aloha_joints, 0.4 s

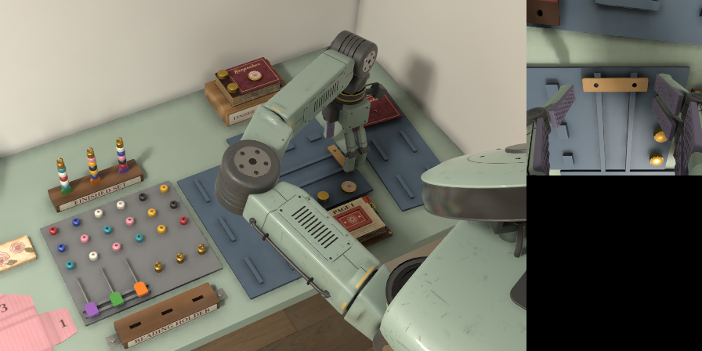R joints -3 102 91 90 78 89 25, 633 -372 47, 0 0 -100, -93 37 0, 87. Torso joints 618. Base. Camera -27 692 1328, 42 -52 -74, -76 -64 2
[-0.056, 1.786, 1.591, 1.577, 1.355, 1.553, 0.436, 0.72, 0.618, 0.000, 0.000, 0.000]

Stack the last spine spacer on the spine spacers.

[-0.057, 1.770, 1.607, 1.585, 1.372, 1.534, 0.422, 0.72, 0.618, 0.000, 0.000, 0.000]
